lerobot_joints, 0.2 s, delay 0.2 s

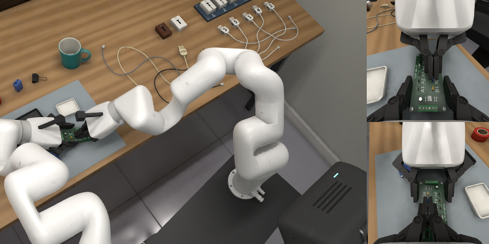R joints -23 39 62 123 50 -7 -92, 570 8 40, 36 64 -68, 87 -49 0, 2. L joints 22 53 -20 73 67 94 -134, 598 40 24, -41 -75 -52, -87 49 -1, 59. Camera 86 373 1309, 19 -45 -87, -72 -67 19
{"right_j1.pos": -22.7, "right_j2.pos": 38.7, "right_j3.pos": 62.5, "right_j4.pos": 123.2, "right_j5.pos": 49.6, "right_j6.pos": -7.2, "right_j7.pos": -91.7, "right_grip.pos": 2, "left_j1.pos": 22.1, "left_j2.pos": 52.9, "left_j3.pos": -19.9, "left_j4.pos": 73.3, "left_j5.pos": 66.8, "left_j6.pos": 93.9, "left_j7.pos": -133.7, "left_grip.pos": 66}

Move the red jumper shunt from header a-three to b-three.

{"right_j1.pos": -22.7, "right_j2.pos": 38.8, "right_j3.pos": 62.5, "right_j4.pos": 123.2, "right_j5.pos": 49.5, "right_j6.pos": -7.3, "right_j7.pos": -91.6, "right_grip.pos": 13, "left_j1.pos": 22.3, "left_j2.pos": 53.4, "left_j3.pos": -20.0, "left_j4.pos": 74.2, "left_j5.pos": 66.7, "left_j6.pos": 93.1, "left_j7.pos": -134.4, "left_grip.pos": 54}
